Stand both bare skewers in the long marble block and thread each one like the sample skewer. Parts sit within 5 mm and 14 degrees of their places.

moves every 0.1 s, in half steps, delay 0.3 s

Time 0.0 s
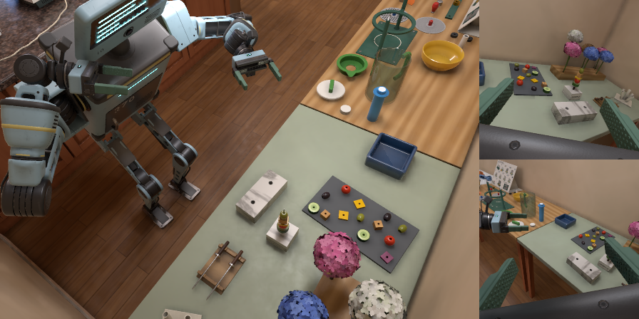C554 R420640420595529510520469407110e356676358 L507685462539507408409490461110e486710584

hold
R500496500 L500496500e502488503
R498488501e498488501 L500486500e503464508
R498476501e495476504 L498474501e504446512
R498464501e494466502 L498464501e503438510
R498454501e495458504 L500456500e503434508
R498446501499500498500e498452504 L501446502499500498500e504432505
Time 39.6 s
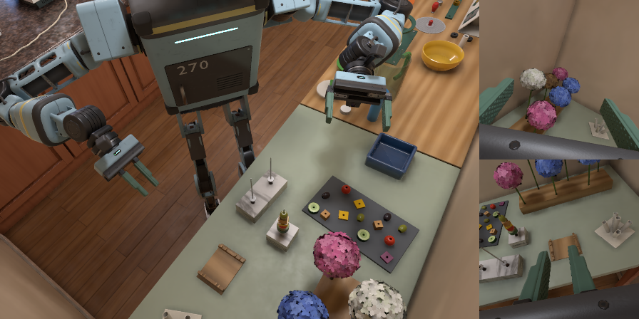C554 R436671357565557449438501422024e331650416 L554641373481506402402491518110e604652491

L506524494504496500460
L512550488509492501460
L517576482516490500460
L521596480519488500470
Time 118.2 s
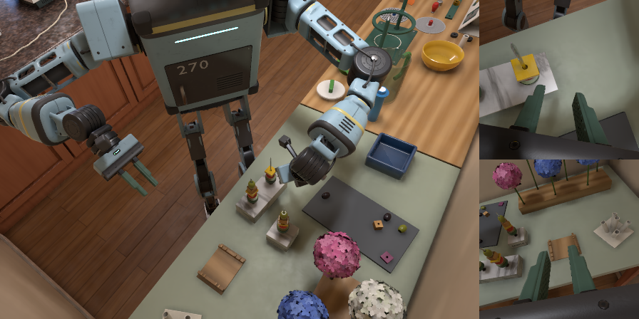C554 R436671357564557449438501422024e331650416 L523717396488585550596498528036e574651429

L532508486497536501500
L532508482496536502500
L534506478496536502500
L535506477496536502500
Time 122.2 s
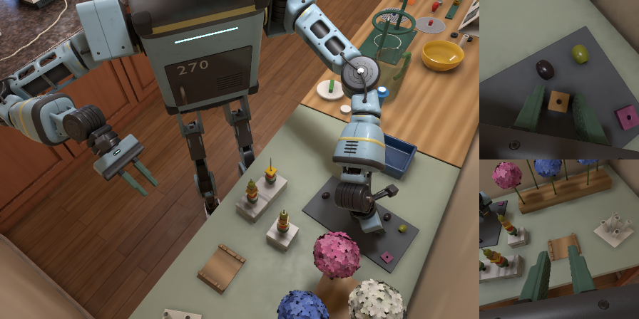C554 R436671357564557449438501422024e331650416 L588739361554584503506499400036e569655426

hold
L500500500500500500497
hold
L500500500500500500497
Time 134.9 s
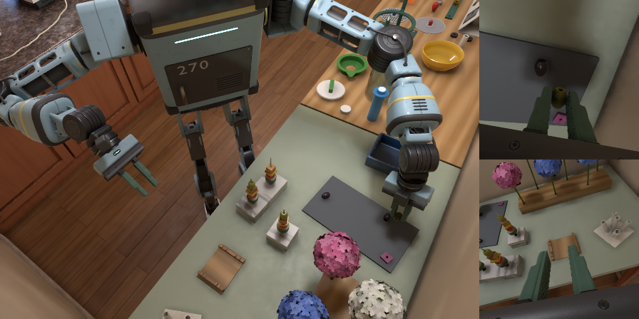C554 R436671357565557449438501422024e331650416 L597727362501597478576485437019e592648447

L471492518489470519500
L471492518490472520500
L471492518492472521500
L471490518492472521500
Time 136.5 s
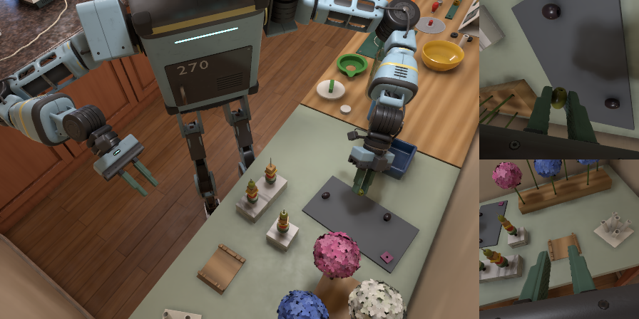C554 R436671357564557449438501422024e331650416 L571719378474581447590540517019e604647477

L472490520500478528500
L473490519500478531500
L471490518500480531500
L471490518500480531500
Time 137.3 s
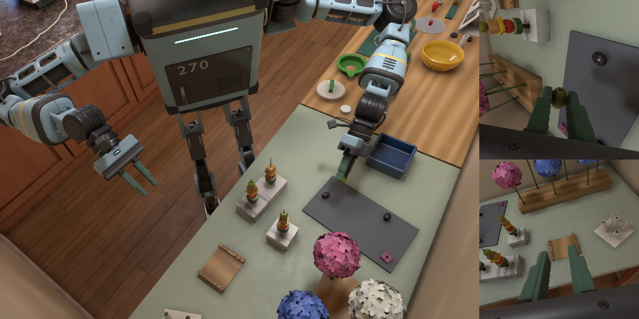C554 R436671357564557449438501422024e331650416 L558714386462566435553573543019e605648488

L472490520502484532500
L473490519504484533500
L473488519504484533500
L472488520504484533500
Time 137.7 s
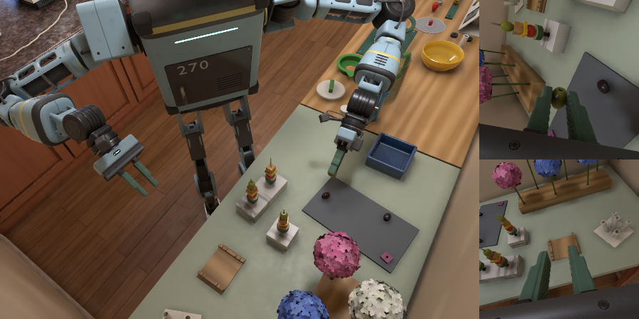C554 R436671357564557449438501422024e331650416 L552712390457557430528582550019e605648493

L472490520506484534500
L473490519507486532500
L474490517505488531500
L474490517504488533500
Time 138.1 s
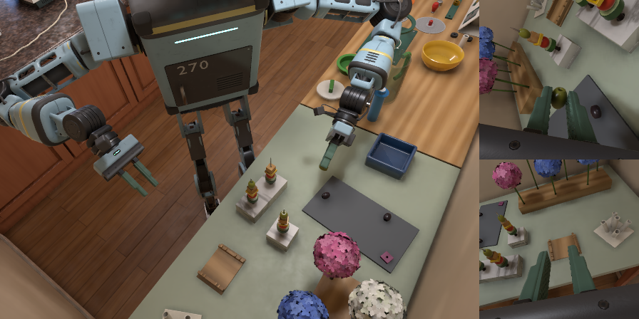C554 R436671357564557449438501422024e331650416 L546709395453548426501584554019e604651498

L473490519504488533500
L472490520506488534500
L473488521506488534500
L474488520504490535500
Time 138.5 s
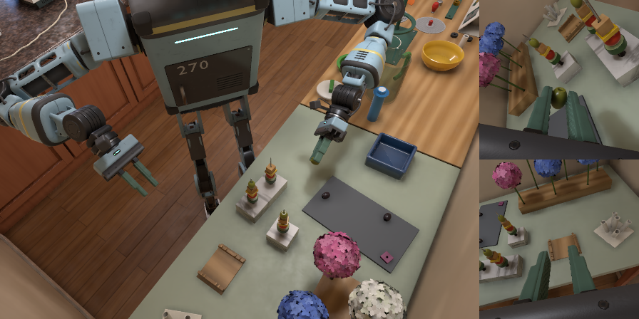C554 R436671357564557449438501422024e331650416 L540707398450539423475579556019e602657504

L474490520506490536500
L473488519506492536500
L474488520504492535500
L474488520506492534500
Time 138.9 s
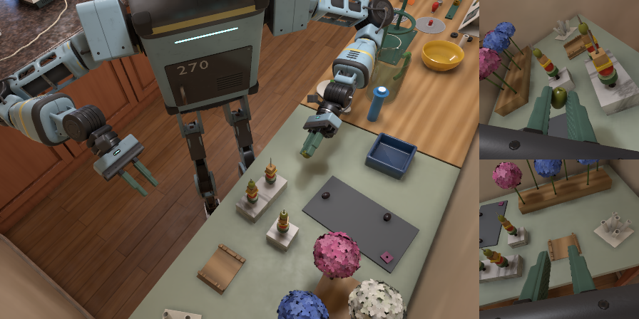C554 R436671357565557449438501422024e331650416 L534705403448529420451567556019e598664512

L473490521506492534500
L474490520504492535500
L474488520504494535500
L475488518504496535500
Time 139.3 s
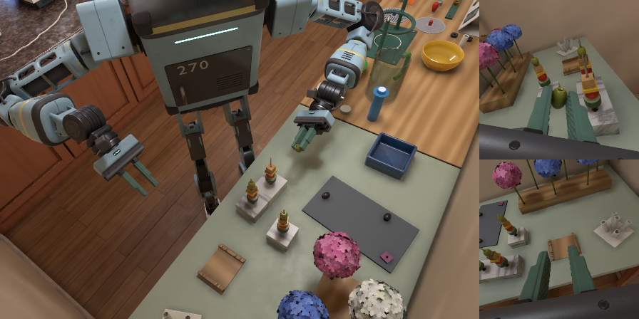C554 R436671357564557449438501422024e331650416 L529702407447518417432548555019e594670518

L475490518506496534500
L479492515504496528500
L486494512504496521500
L490494508502498513500
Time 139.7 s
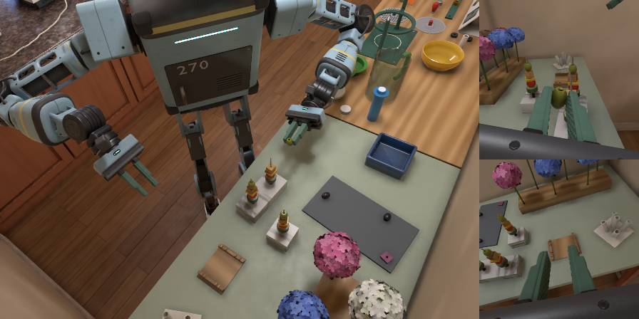C554 R436671357564557449438501422024e331650416 L523700412448507415419526552019e589675523

L492498505502500508500
L496500502501500505500
hold
hold
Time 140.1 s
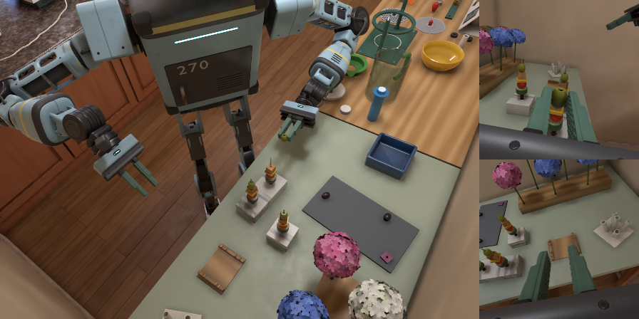C554 R436671357564557449438501422024e331650416 L520698414449501414414511550019e586677526

L491488483498500499500
L480478467
L475482457
L472492453
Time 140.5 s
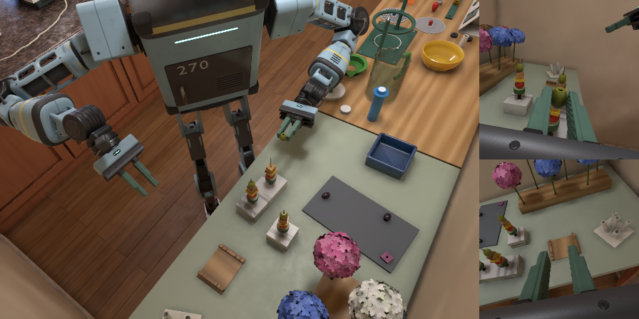C554 R436671357564557449438501422024e331650416 L519698415449500414414508550019e586677526

L473498451
L474500454
L478502463
L485504475
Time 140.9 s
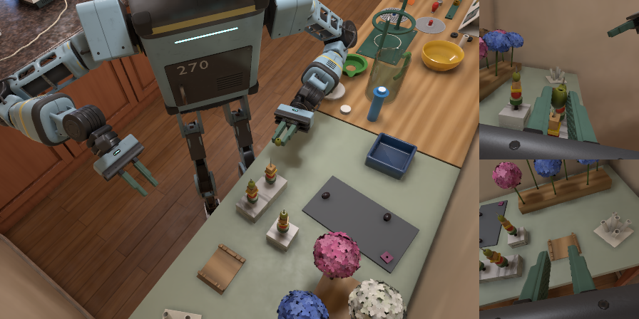C554 R436671357564557449438501422024e331650416 L514695406450500414414509550019e577691522

L492510486
L499518495
L500522500
L502522501
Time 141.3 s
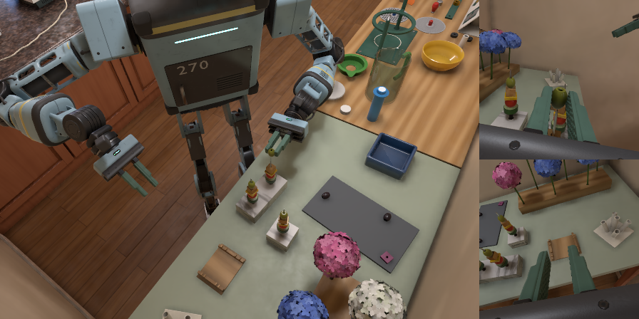C554 R436671357564557449438501422024e331650416 L509695398449500414414509550019e568701516

L500530500
L500538500
L502538501
L502530501500500500512
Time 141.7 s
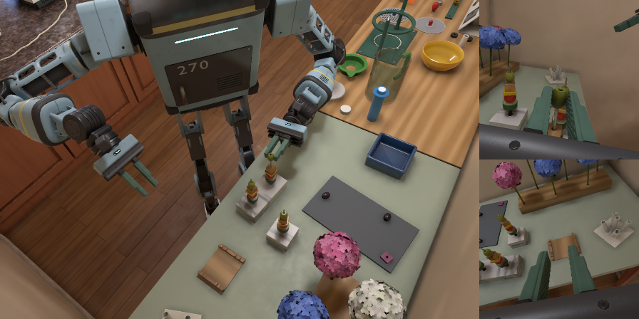C554 R436671357564557449438501422024e331650416 L509699397449500414414509550019e570700514

L500516500
L500506500
hold
hold
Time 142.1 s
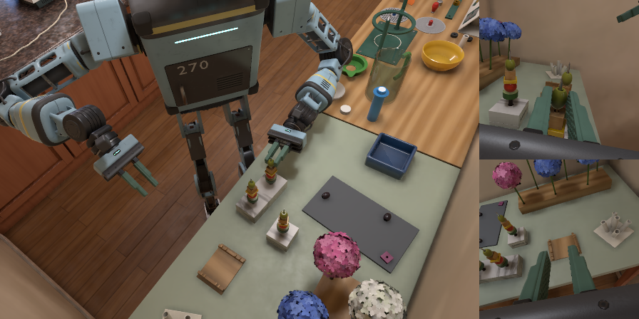C554 R436671357564557449438501422024e331650416 L509707397449500414414509550022e574697512

hold
hold
hold
L512490519
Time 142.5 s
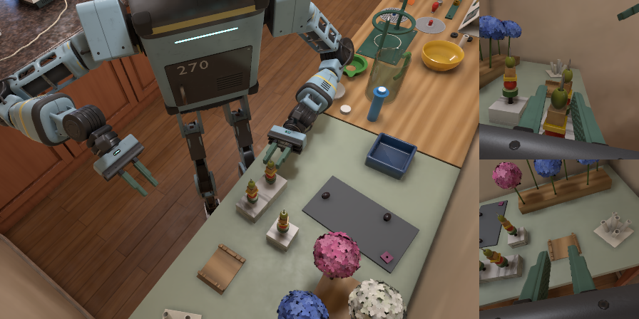C554 R436671357564557449438501422024e331650416 L509708397449500414414509550031e575697511

L523480539
L530468555
L535462563500500500539
L534458560
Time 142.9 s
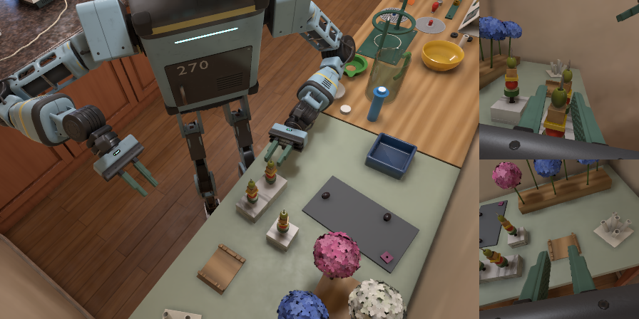C554 R436671357564557449438501422024e331650416 L511706400449500414414509550031e576696513

L530460551
L522470537
L513482522
L505490510
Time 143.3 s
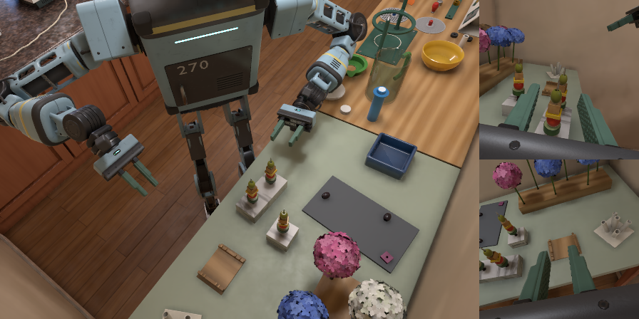C554 R436671357565557449438501422024e331650416 L518698413449500414414509550056e585681523

hold
hold
hold
hold
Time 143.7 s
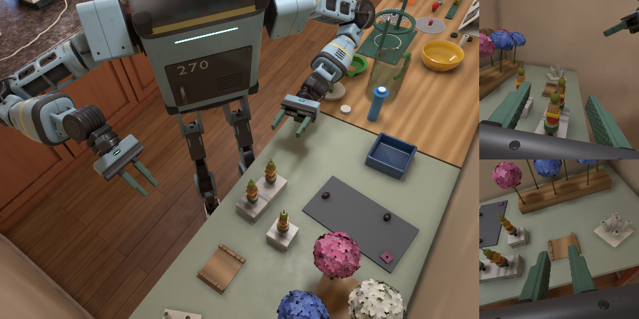C554 R436671357564557449438501422024e331650416 L521694417449500414414509550070e590671526

hold
hold
hold
hold
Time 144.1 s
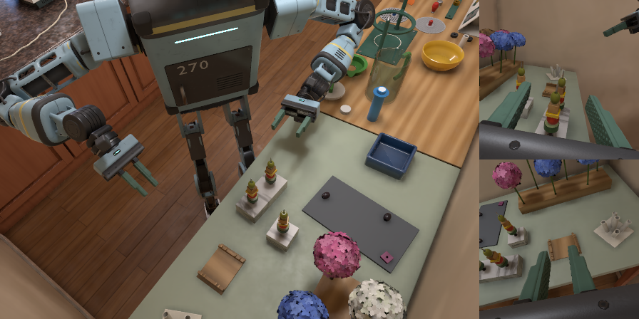C554 R436671357564557449438501422024e331650416 L521694417450500414414509550070e590671526

hold
hold
hold
hold
